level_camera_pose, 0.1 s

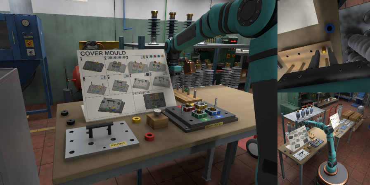R 191 260 976, 0 100 0, -39 0 92, 27. Base. Camera 315, 0 30 95, 100 -1 0
R548565494500600500461500592027 B500500500

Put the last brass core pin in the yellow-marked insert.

R548566494500600500461500592027
